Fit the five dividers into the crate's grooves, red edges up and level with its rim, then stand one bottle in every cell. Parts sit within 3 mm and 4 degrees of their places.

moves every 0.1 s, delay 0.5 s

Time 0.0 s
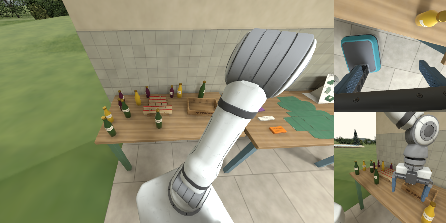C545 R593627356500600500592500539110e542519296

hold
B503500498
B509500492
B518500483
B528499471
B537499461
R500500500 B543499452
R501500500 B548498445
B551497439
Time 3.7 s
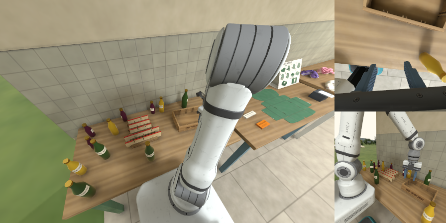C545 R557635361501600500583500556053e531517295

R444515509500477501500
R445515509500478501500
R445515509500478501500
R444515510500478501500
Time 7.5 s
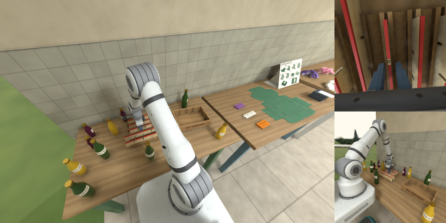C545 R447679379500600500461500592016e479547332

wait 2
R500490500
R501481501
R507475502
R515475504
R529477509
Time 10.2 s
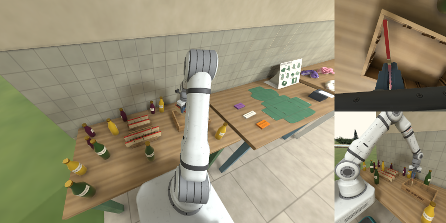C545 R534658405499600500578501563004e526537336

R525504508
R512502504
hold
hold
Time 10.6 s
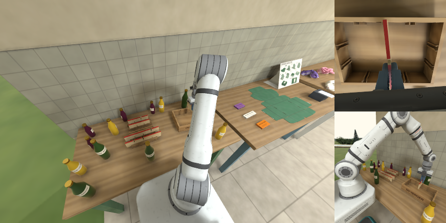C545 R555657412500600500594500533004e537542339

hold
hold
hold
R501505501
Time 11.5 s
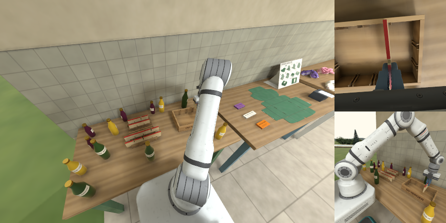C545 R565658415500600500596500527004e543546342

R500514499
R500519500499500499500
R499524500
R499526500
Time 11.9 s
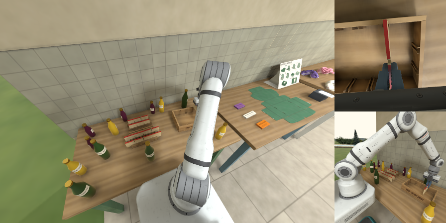C545 R566664416500600500596500527004e544549345

R499526500
R499525501
R499529501
R500526500
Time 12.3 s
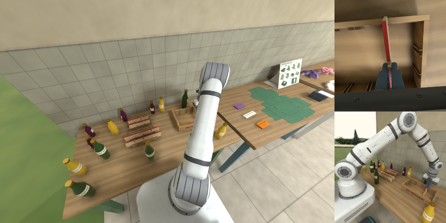C545 R566669416500600502596500527005e545551347

R500520499
R500518499
R500519499
hold
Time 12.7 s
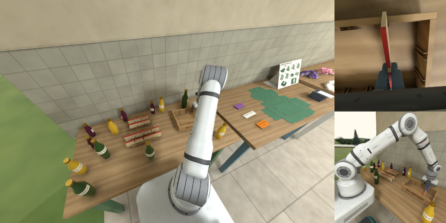C545 R566675417500600501596499527005e546555350

hold
R500509499
R500500499
R500494499
R500491499
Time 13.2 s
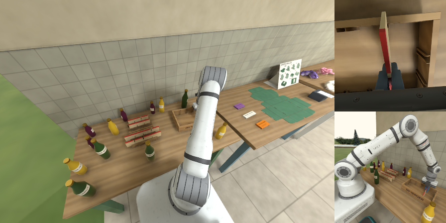C545 R566677417500600501596499527004e546557351

R500492500
R500497500
hold
hold
R500491500
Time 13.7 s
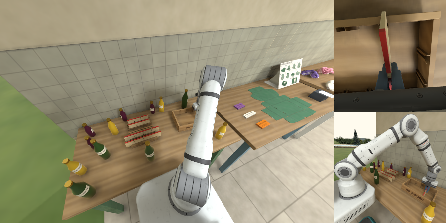C545 R566676416500600501596500527004e545556349

R500481500
R500471500
R500467500
R500474500
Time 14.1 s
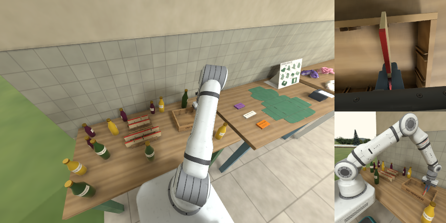C545 R566674416500600500596500527004e545555349

R501485500
R501500500
R500508500500501501500
R500509500
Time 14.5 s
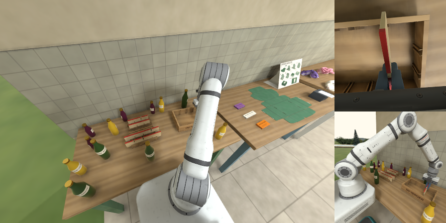C545 R566666416500600500596500527004e545551346

R500504500500500500500
hold
hold
R500500498495500498500
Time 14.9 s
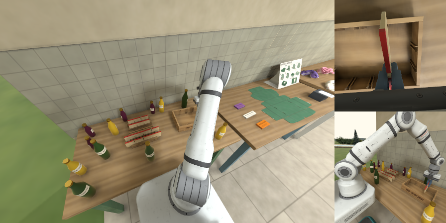C545 R566661416500600500596500527004e544548344

R501501496489500497500
R500502495486500496500
R501503494486500496500
R501504494487500496500
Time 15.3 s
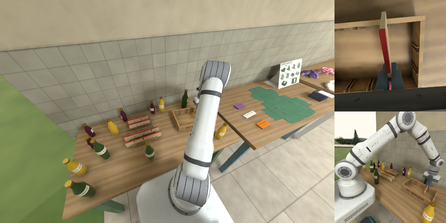C545 R566663416500600500596500527004e544549344

R500505494487500497500
R500505495487500497500
R501505494487499497500
R501503496492499498500
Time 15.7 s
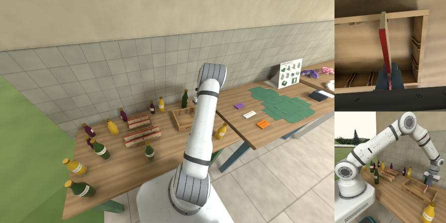C545 R566663414504599485596500527004e543553348

R500502499497500499500
hold
hold
R499501500
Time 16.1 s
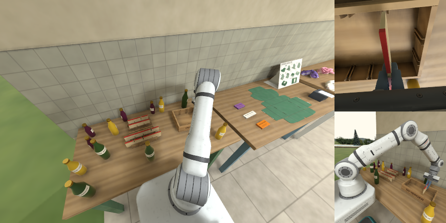C545 R566665412508595470596500526004e542560354

R499503499500501500500
R499506499
R500508500
R500511500
R500515500
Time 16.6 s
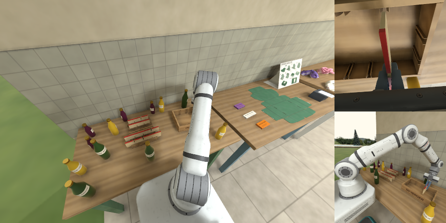C545 R566666411510592463596500527004e542564356

R500519499
R500522500
R500523500
R500520500
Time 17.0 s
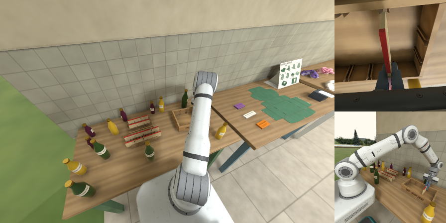C545 R566668411510592463597500526004e542565357

R500515499
R500509500
R500505500
R500504500
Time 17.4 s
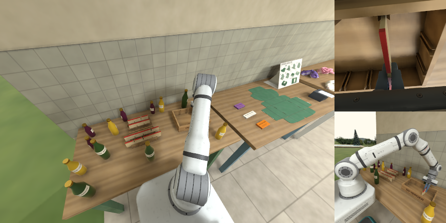C545 R566676411510592463597500526004e543569359

hold
hold
R500500500500500500522
hold
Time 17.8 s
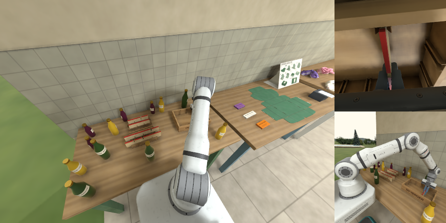C545 R566682411510592463597500526004e543573361

hold
hold
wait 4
R500500499
hold
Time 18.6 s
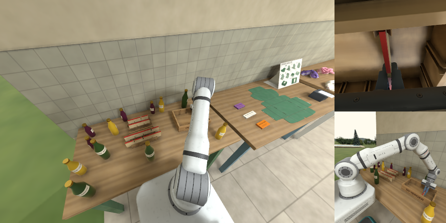C545 R566683411510592463597500526004e543574361

hold
hold
R500490500
R500479500
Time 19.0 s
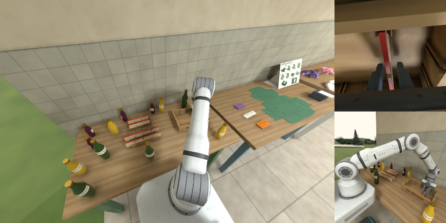C545 R566684411510592463597500526026e543574361

R500470500
R498468499
R488472494500501500500
R476478488500504500500
R463485481501510500500
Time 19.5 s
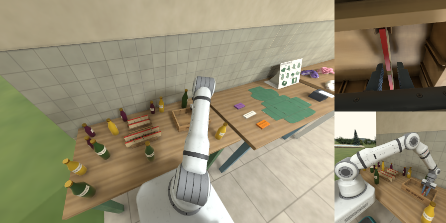C545 R566682411510592463597500526026e543573360

R454491476503517501500
R448495474505522501500
R446496474507526500500
R446498474508527500500
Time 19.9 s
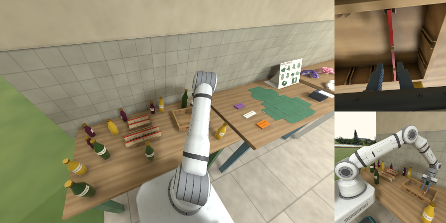C545 R563669409510592463597500525026e541565357

R447499474509527499500
R448500475509527498500
R449500476509527497500
R450499476509526496500
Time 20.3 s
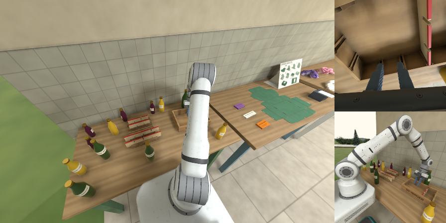C545 R544666400500594467600500500026e534553350

R450499475509526495500
R449499475508526495500
R450499475506527495500
R451499474504527496500
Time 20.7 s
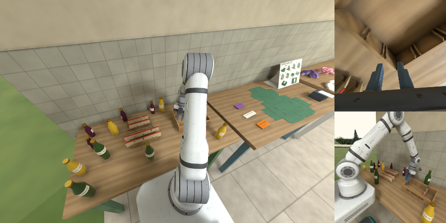C545 R522666389492598481593500462026e525541340

R450500474503526496500
R449501473502523498500
R449501473501518499500
R451501474500511500500
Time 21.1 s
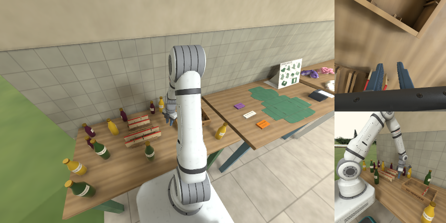C545 R501666379495600496573500431026e514533329

R454502475
R464504481
R476505487
R489504494
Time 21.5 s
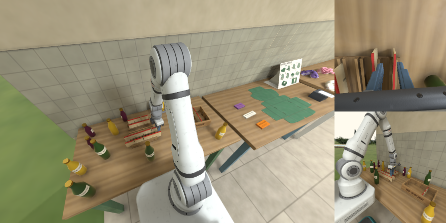C545 R480666368500600501545501411026e502530322

hold
hold
R500499500
hold
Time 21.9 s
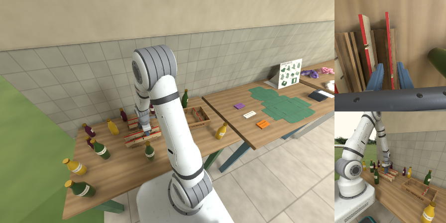C545 R463667359500600501539501408026e492530317

hold
R500506500
R500512500
R500519500
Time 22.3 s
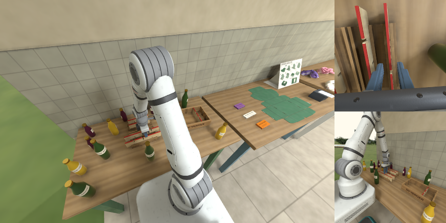C545 R461668358500600500539500408026e490531317

R500522500
R500521500
R500515500
R500508500
hold
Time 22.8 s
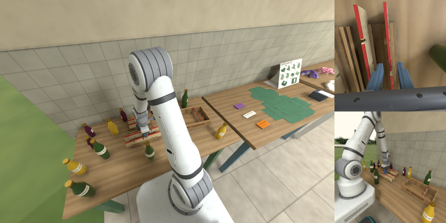C545 R461670358499600500539500408026e489532318

hold
R500499500500501500474
hold
R500499500500500500500
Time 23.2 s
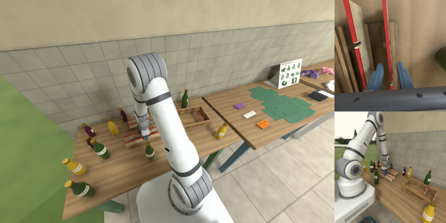C545 R461678358500600500539500408026e485537323

hold
hold
hold
hold
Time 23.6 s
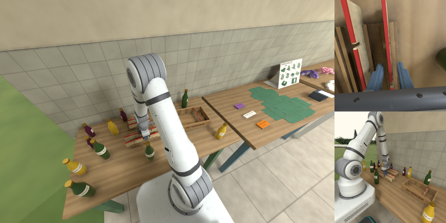C545 R461679358500600500539500408026e485537324

hold
R500492500
R501483500
R506476502
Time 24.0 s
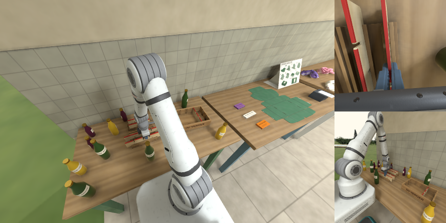C545 R461679358500600500539500408004e485537324

R513475505
R525477512
R537479517
R545482520
R548484521500500499500
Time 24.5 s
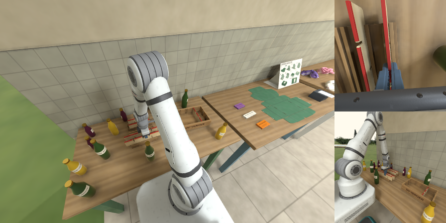C545 R461674358500600500539500408004e486535322

R549487522501501498500
R549488523501502498500
R549491523501503498500
R550494524501503498500
